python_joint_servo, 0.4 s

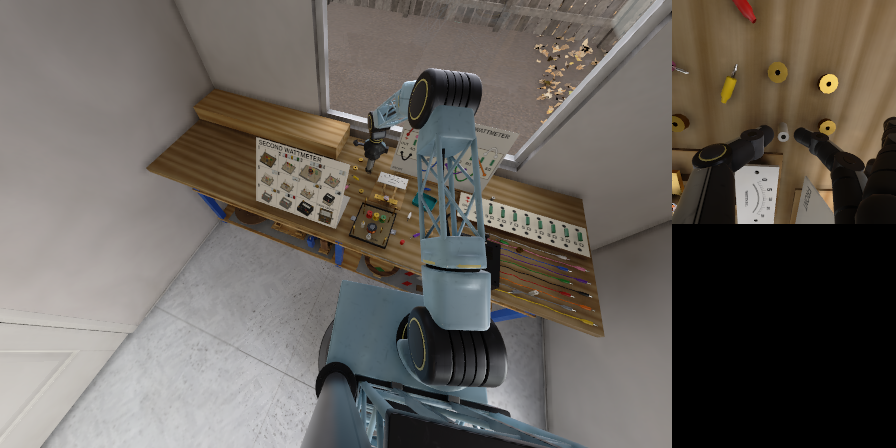R joints -10 62 8 74 -13 42 31, 859 201 795, 5 -1 -100, 99 -15 5, 26, tips 0 -26 176, 30 124 157, 0 24 178, -30 123 158. Torso joints 530. Base. Camera 5 216 1664, 48 10 -87, 20 -98 0
arm.servo_j([-0.167, 1.077, 0.146, 1.298, -0.218, 0.738, 0.540])
arm.gripper.move(0.026)
arm.move_thumb(0.000, -0.026, 0.176)
arm.move_index(0.030, 0.124, 0.157)
arm.move_middle(0.000, 0.024, 0.178)
arm.move_ring(-0.030, 0.123, 0.158)
torso.move(0.530)
base.move(0.000, 0.000, 0.000)

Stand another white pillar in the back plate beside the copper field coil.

arm.gripper.move(0.014)
arm.move_thumb(0.000, -0.021, 0.176)
arm.move_middle(0.000, 0.015, 0.177)
arm.move_ring(-0.030, 0.124, 0.157)
